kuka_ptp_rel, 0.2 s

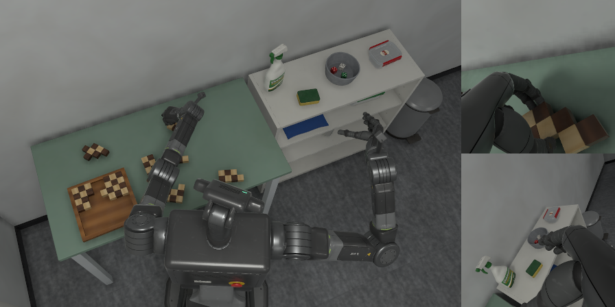R joints 7 63 44 126 -111 84 -87, 402 -422 470, 67 60 -44, 63 -77 -9, 96, tips 15 -12 123, 21 106 124, 4 106 125, -13 107 122, -28 104 102. L joints 53 0 -27 38 -17 -82 83, 637 218 28, 1 2 -100, -45 -89 -2, 46, tips 15 -14 125, 24 -75 125, 6 -76 125, -10 -40 59, -21 -40 54. Torso joints 356. Base. Camera -327 -10 1661, 45 -1 -89, 4 -100 3

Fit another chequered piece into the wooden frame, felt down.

R: PTP_REL {A1 0.01, A2 0.02, A3 0.01, A4 0.07, A5 0.00, A6 0.03, A7 0.07}
L: PTP_REL {A1 -3.74, A2 3.26, A3 0.27, A4 11.33, A5 1.31, A6 -3.92, A7 -5.44}
L: GRIP(31.3)
